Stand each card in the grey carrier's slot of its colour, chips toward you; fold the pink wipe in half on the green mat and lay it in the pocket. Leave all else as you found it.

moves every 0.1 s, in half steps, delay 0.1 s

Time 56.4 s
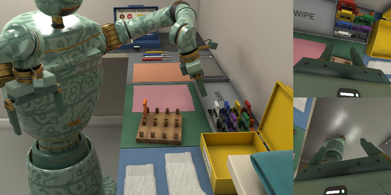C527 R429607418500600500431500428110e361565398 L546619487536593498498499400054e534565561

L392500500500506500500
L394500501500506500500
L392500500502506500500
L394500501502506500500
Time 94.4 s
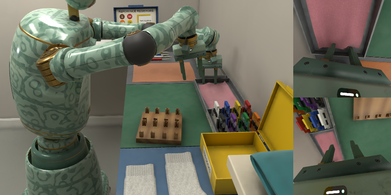C527 R543615507517598501402517497050e495565445 L571647566509600499402509519036e503596604

L494508500503504516505
L500506498503498512500
L504506500502494506506
L504504500500494502500
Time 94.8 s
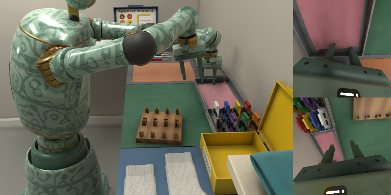C527 R543615507517598501402517497050e495565445 L569648566501600500403501523041e503596598

L506504500500494500506
L506504500
L506504500500496500505
L506504500500494500500
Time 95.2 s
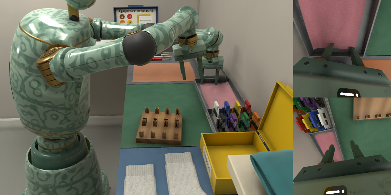C527 R543615507517598501402517497050e495565445 L570648566501600500402501519053e503595595

L506504502500494500506
L506504500
L504504500502498502506
L504504500502496502500
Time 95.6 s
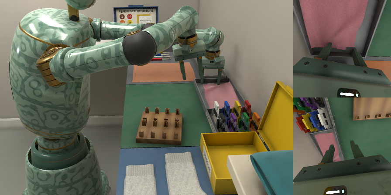C527 R543615507517598501402517497050e495565445 L572648566502600499401502516063e503594592

L506504500500496500505
L506502500e496488446
L502502502500498500500e489482425
Le492488447
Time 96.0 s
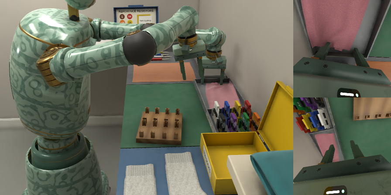C527 R543615508517598501402517497050e495565445 L574648566502600499401502514074e502592584

Le497498480
L498502502e502500494
L498502502502500502500e500502502
Le500502502
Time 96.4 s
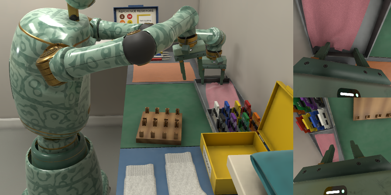C527 R543615507517598501402517497050e495565445 L574648566502600499401502513074e501591577

hold
hold
hold
Le503506514
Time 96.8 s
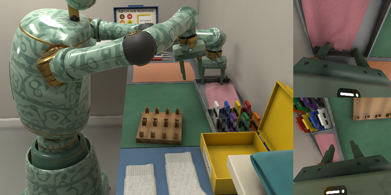C527 R543615507517598501402517497050e495565445 L574648566501600500401501513074e501591577

Le504508524
hold
L498496498500498500497e503510538
L500484498498498496500e509514567
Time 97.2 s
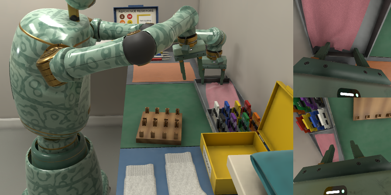C527 R543615508517598501402517497050e495565445 L574648566501600500401501513074e502591580

L500476498499494492472
L502474494497488486500
L507486490497482482477
L515500491499480482500
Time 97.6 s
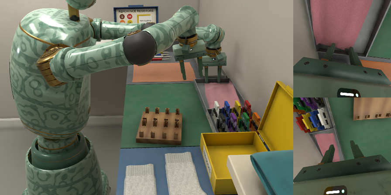C527 R543615508517598501402517497050e495565445 L574644566508600500401508508043e503594594

L517508493499484486500
L512512495
L506514498
L502512498
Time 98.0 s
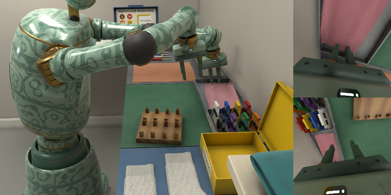C527 R543615507517598501402517497050e495565445 L578646564518598501402518497021e503596596

L496508498
L488502497
L484502497
L482502497
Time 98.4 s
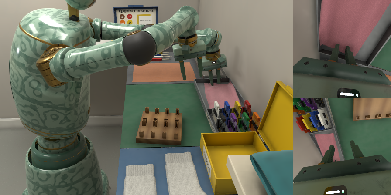C527 R543615507517598501402517497050e495565445 L577647564518598500402518497020e503597597

L482504497
L482504499
L480504499
L480504499
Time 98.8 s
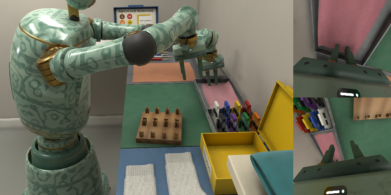C527 R543615507517598501402517497050e495565445 L574647563518598500402518497020e503598602

L480504497
L482504497
L486504499
hold
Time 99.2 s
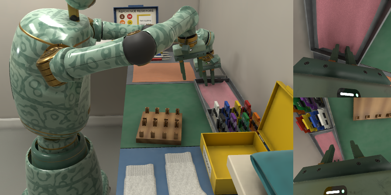C527 R543615507517598501402517497050e495565445 L570647562518598500402518497020e502599606

L496504500
hold
hold
L496476500500500500510
L492446499500500500530
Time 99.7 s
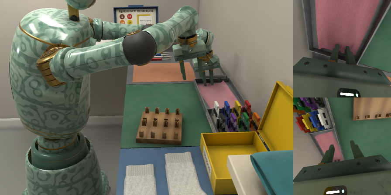C527 R543615507517598501402517497050e495565445 L569647562518598501402518497020e502599606

L480432501
L466434502
L450438500
L436438500500498502500
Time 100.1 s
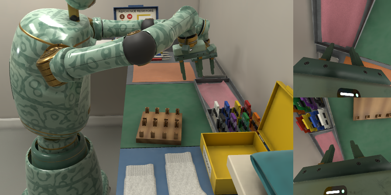C527 R543615507517598501402517497050e495565445 L564633562519598500402519497050e502593610

L428440501
L424440501
L422440501
L428446499
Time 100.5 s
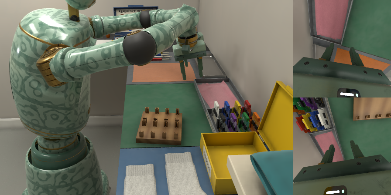C527 R543615507517598501402517497050e495565445 L549620562519598500402519496050e500585620

L456466499
L482488499
hold
hold
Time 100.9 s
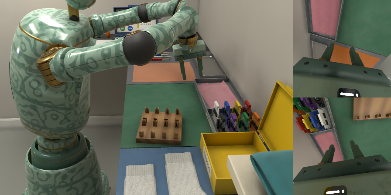C527 R543615507517598501402517497050e495565445 L541614562518598500402518496050e498578624

hold
hold
hold
hold
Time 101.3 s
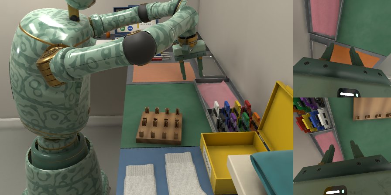C527 R543615507517598501402517497050e495565445 L541614562518598500402518496050e498578624

hold
hold
hold
hold
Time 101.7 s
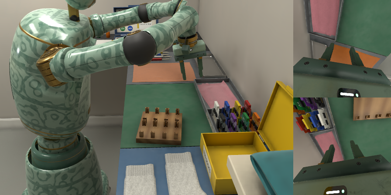C527 R543615507517598501402517497050e495565445 L541614562518598500402518496050e498578623

done
